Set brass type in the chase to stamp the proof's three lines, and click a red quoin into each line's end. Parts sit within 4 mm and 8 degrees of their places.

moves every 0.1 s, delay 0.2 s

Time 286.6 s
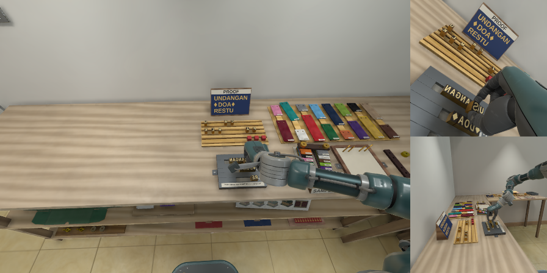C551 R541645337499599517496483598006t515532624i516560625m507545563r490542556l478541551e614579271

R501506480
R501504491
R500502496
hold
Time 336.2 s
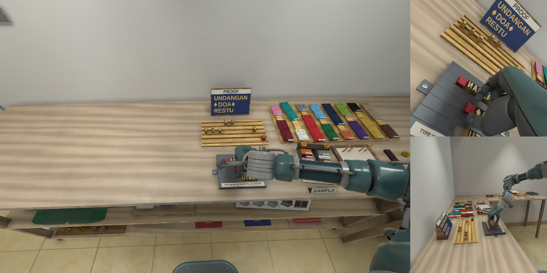C551 R533649336500600500496500600012t515528624i515565625m507544570r491540563l479540556e610577281

R530496533m500500502r500500502
R535499539501501500500m499500502
R537500540m499500502l500499501e504489498
R537499540
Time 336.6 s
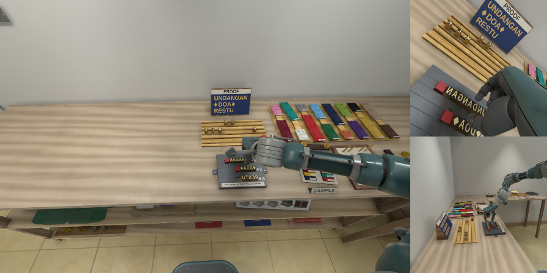C551 R542646344500600500496500600013t515527624i515567625m507543572r491540565l479540559e612573279

R537499540m500500501
R534501536
R529501532
R521501523
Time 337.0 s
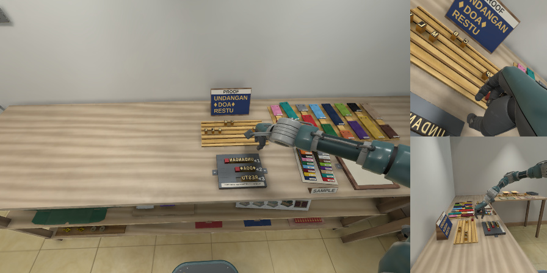C551 R557646362500600500497500600013t515527624i515567625m506543574r491540566l478539560e612570279

R513502513
R505502505
hold
hold
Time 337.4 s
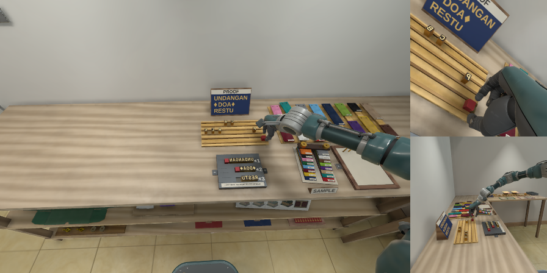C551 R568647372500600501497499600013t515527624i515567625m506543574r491540566l478539560e611570281

hold
R499505503
R499511506
R499514505500499500500
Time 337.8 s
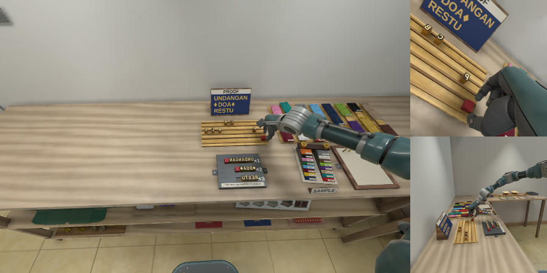C551 R568648373500600501497499600013t515527624i515567625m506543574r491540566l478539560e610570282

R499513502
R499508500
hold
hold
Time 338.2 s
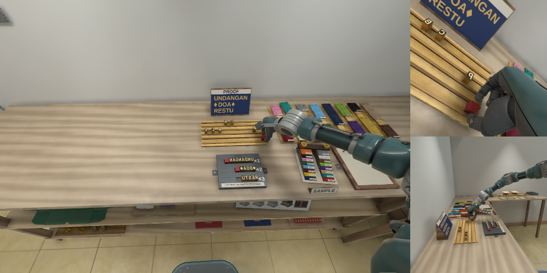C551 R567653375500600501496499600013t515527624i515567625m506543574r491540566l478539560e608573284

hold
Rt500505500i500496500
R499500499
Rt500505500
Rt500504500i500496500
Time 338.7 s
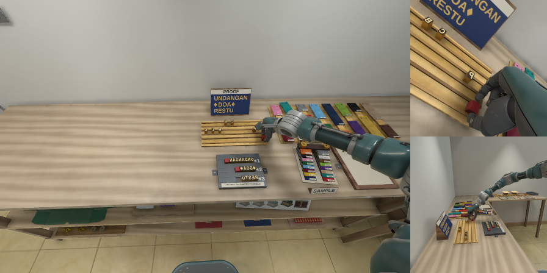C551 R568653375500600501496499600009t515530624i515565625m506543574r491540566l478539560e608573284

Rt500499500
Rt500499500i500498500
R499496499t501505499i501497499
R499492499t501511497i501494498m500500498r499500498l501501498e501494501
R499487499t501514496i501491497m500500497r500500497
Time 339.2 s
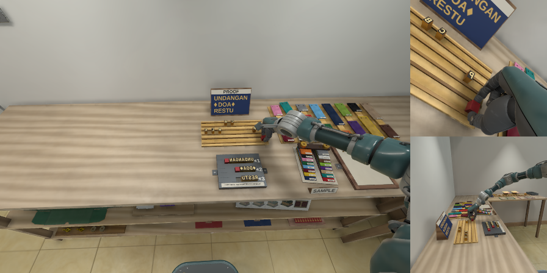C551 R567653375500600501496499600007t515531625i515562625m506543574r491540566l478539560e608573284

R499485498t501511497i501490497m500500497l501501497
R496486493i502489497m500500497r500500497
R490487485501500500500m500500497r500500497l500500498
R481491473503500500500t501511497m500500497l500500498
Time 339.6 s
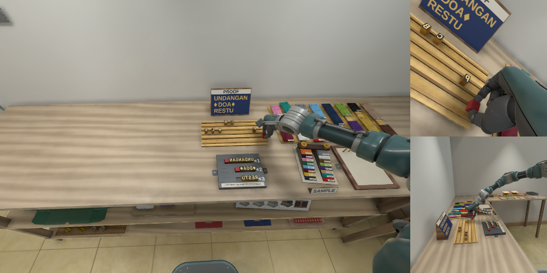C551 R568649375500600501496499600004t515534624i515562625m506543571r490540563l479540557e609571283

R474495462504501500500i501490497m500500497r500500497l500500498
R469498455504501500500
R468499454504500500500m500500497r500501497l500501498
R468500454504500500500e505505489
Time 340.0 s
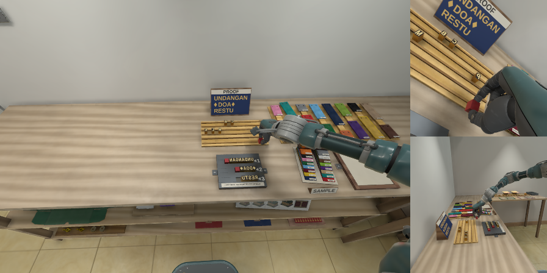C551 R557646360500600506497494600004t515534624i516562625m506544567r490540559l479540554e614571276

R468500453504500500500m500500497l500501498e503505492
R468499453504500501500m500501498r499501498l500501498
R469500454504500501500
R471501457503501500500
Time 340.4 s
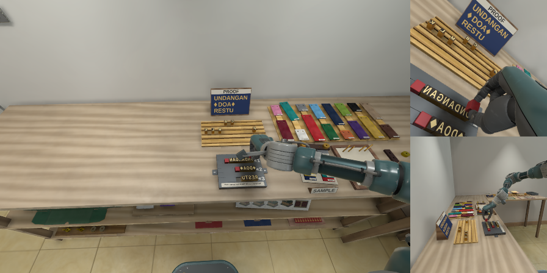C551 R545646341500599513497487599004t515534624i516562625m506544564r490541557l478541552e615574273

R474503463503501500500m500501499r500502499
R481505473502500500500
R488506483
R494504492
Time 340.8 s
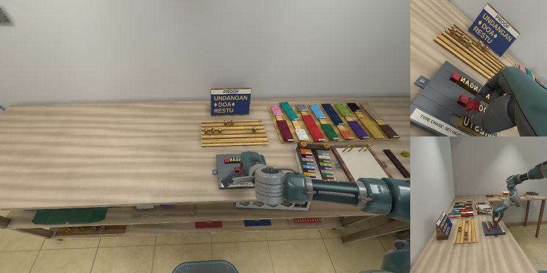C551 R534647327499599517498483598005t515534624i516562625m506545563r490543556l478542551e613581273

hold
R499500499
hold
R499500499501500500500
R499504498503500500500e500500500
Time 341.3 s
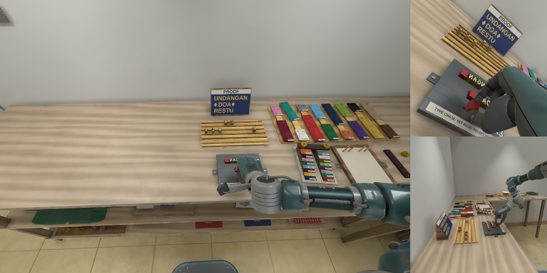C551 R533648325500599517497483599005t515534624i516562625m506545563r490543556l478542551e612582273

R500508497504500500500
R500508498
R501508498
R501506499
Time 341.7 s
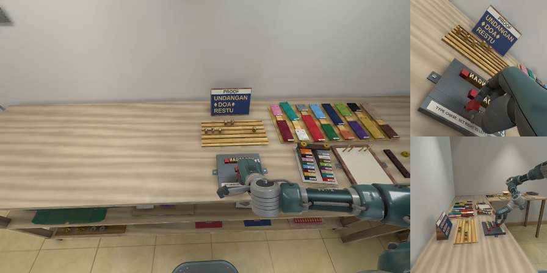C551 R533650324499598521497479598005t515534624i516562625m506545563r490543556l478542551e612583273

R501504498
hold
R500501498
R499501499496501499500
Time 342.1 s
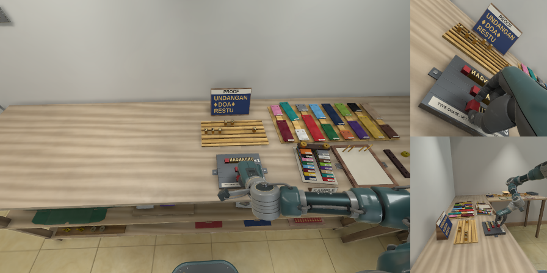C551 R534653324499598521497479598005t515534624i516562625m506545563r490543556l478542551e612584272

R499502501492501499500
R498502504488500499500
R499502504486500499500
R498500503490500500500
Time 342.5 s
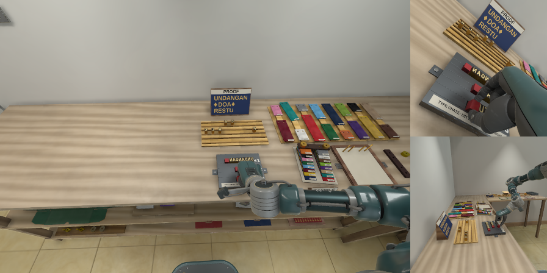C551 R534654324500599513498487599005t515534624i515562625m506545563r490543556l478542551e611583274

R499499501
hold
hold
R499500499t501508498i501492498
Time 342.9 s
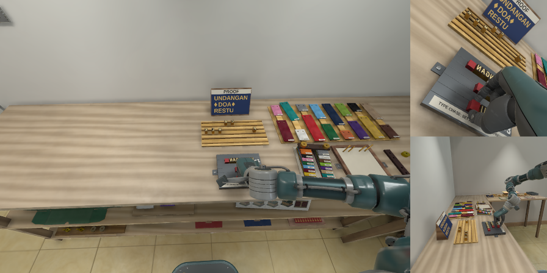C551 R534654325500600502498498600005t515534624i515562625m506545563r490543556l478542551e611581276

R499501499t500503499i500497499
Rt500499500i500501500
Rt500499500i500501500
R499497499t500498500i500502500
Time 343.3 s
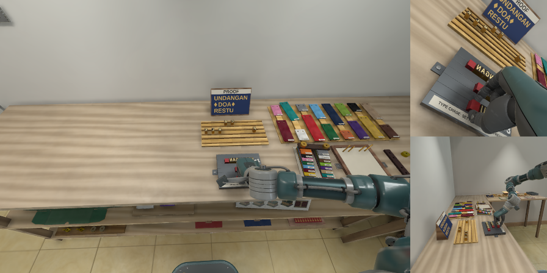C551 R534654325500600502498498600006t515534624i515562625m506545563r490543556l478542551e611582276

R499494499t500498500i500502500
R499491500498499500500t500496500i500503500
R499490500496498500500t500496500i500502500m500500502r500499502l500499501
R499491497494498500500m500498506r500496504l500500503
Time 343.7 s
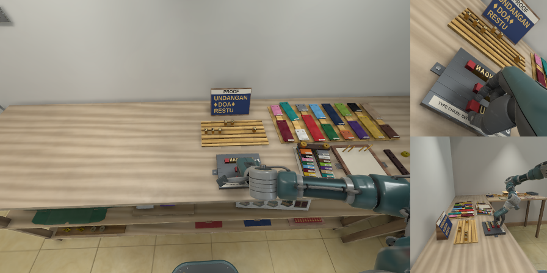C551 R534653325500600502498498600010t515531624i515565625m506545563r490543556l478542551e611581276

R499492492492499499500m500498507r500499505l500499504
R499495489492500499500m500500505r500499503
R499498489493500500500m500501504r500501505l501498505
R499503493495500500500m500501503l501498503e501495502
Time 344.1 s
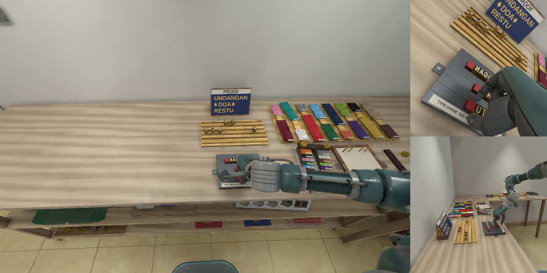C551 R534650323501600493496507600013t514527624i515567625m506543568r490541559l478541554e612578277

R500506497l501499503
R500508499m500500502r500500502l500500502
R500508499
R501510498r500499501l500500501
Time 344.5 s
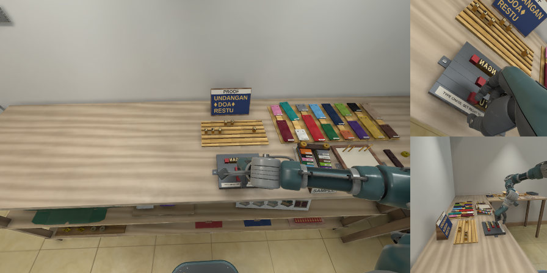C551 R534650321501599486496514599013t514527624i515567625m507544572r490541564l479539558e611577278

R501512496i499502501m500499501r500499501
R501512495
Ri499505502
Ri499506502
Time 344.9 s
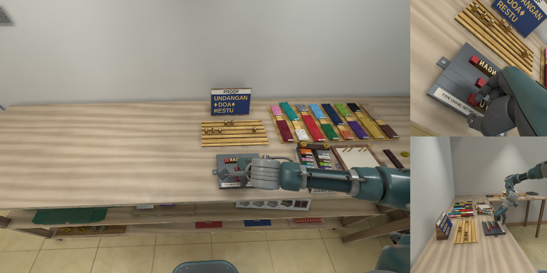C551 R534652322500599488496512599011t514527624i516563624m507544573r490541565l478539560e612578278

Ri499508502
R501510494i499509502
R500502495i499509503
R499495496498500499500i499510503
R499494501501500499500
R498496506505500500500i499504500
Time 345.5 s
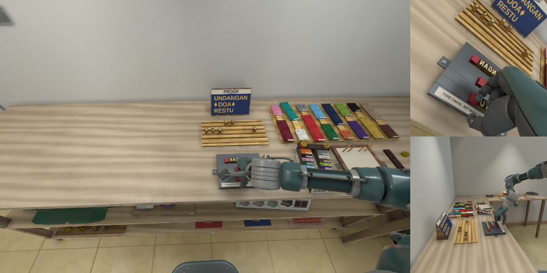C551 R534650321501599487496513599014t514527624i515568626m507543574r490540566l478539560e612577278

R498500508508500500500i500497499m500500501
R498505508509500500500i500495499
R499509505507500500500
R499511501i500497499
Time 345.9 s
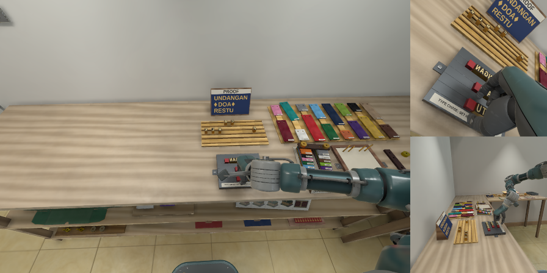C551 R534651325501600497496503600014t514527624i515570626m507543574r490540566l478539560e611579277

R499507499502500500500
hold
hold
R500500499
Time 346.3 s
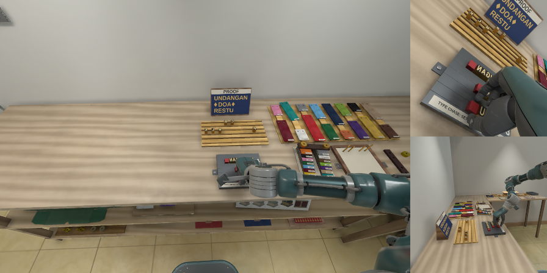C551 R533654325501600501496499600013t514527624i515567625m507543574r490540566l478539560e611581276

Rt500503500i500498500
Rt500505500i500496500
R499501499i500496500
Rt500505500i500495500
Rt501500500i501495500
Ri501495500
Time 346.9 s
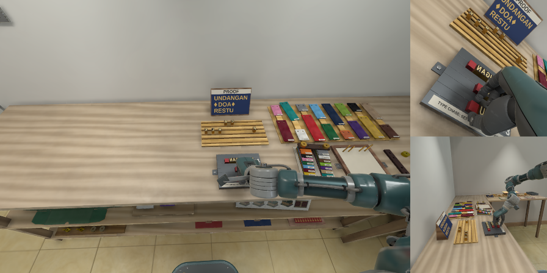C551 R534654325501600501496499600008t515531625i515564625m507543574r490540566l478539560e611581276

Rt501504499i501497499m500500499
R499499499t501510498i501494498m500500498r500500498l501500498
Rt501514496i501490496m500500497r500500497
R499498499m500500497l501500497
Rt501513496i502489496m500500497r500500497
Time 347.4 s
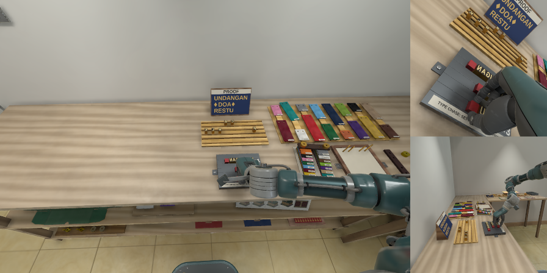C551 R534654325501600501496499600005t515532625i516561625m507543573r490540565l479539559e611581276

Rm500500497r500500497l501500497
Rm500500497
Rm500500497r500500497l500500498
Rm500500497l500500498
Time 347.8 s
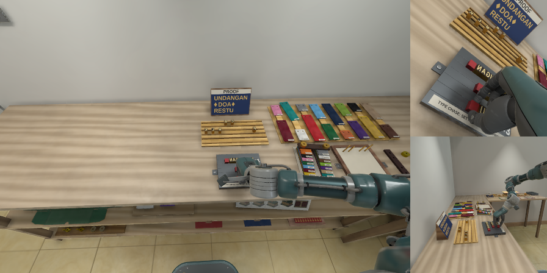C551 R534654325501600501496499600005t515533624i516561625m507544569r490540561l480539555e611581276

Rt501509498i501492498
Rt500503499i500497499m500500501r500500501l501500500
R499499499t500499500i500501500l500500501
Rt500499500i500501500
R499499499t500499500i500502500l500500501
R499496499t500498500i500502500
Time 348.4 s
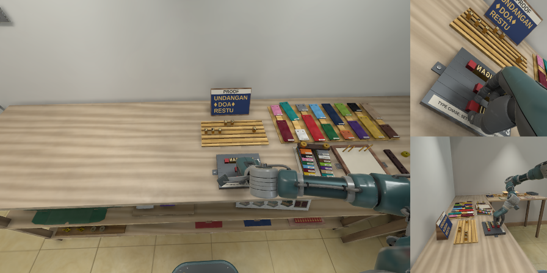C551 R534654325501600501496499600007t515531625i516562625m507544568r491540560l479539554e611581276

R499493499t500497500i500503500
R499489499t500496500i500502500m500500501r500500501
R499486499i499502500m500500502r500500502l500500502
R499485499t500499500l500500503
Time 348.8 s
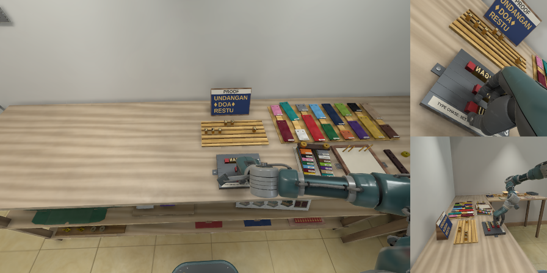C551 R534652325501600501496499600011t515529625i516565625m507544568r491540561l479539555e611580276

R500487499m499500502r500500502
R500492499m499500502r500500502
Rm500500502l500500502
Rm500500502r499500502
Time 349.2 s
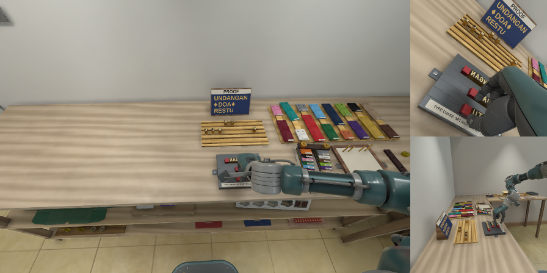C551 R534646325501600501496499600013t515527625i515566625m506543570r491540563l479539558e612578276

Rm500500502
R500499499t500498500i500502500m500500502r500500502
R503495499t500492500i500508500e505492497
R509489499t500487500i500513500
R519478498t501486500i500514500
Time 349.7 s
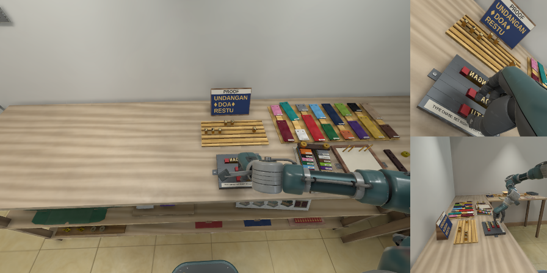C551 R534646325501600501496499600014t515527625i515567625m506543573r490540565l478539559e612578276

R529469497
R534464497t500495500
R535463497
R532466497
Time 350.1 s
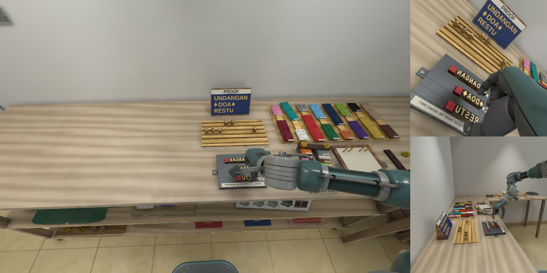C551 R544636325501600501496499600036t515512625i515582625m506543574r490540566l479539559e620566265

R528470497
R519478498
R511486499
R505494499
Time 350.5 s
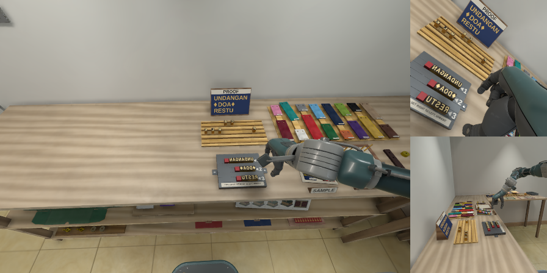C551 R557622324500600501496499600038t515511625i515583625m506543574r490540566l479539559e625557251

hold
hold
hold
hold
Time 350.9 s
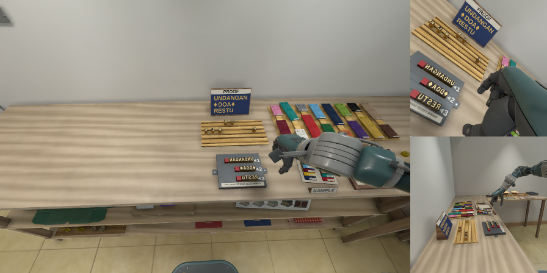C551 R559620324500600501496499600038t515511625i515583625m506543574r490540566l479539559e625556249

hold
hold
hold
hold
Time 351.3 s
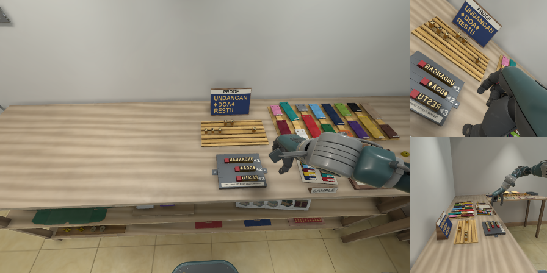C551 R559620324500600501496499600038t515511625i515583625m506543574r490540566l479539559e625556249

hold
hold
hold
hold
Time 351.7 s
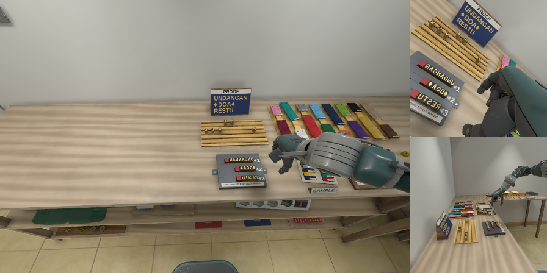C551 R559620324500600501496499600038t515511625i515583625m506543574r490540566l479539559e625556249

done
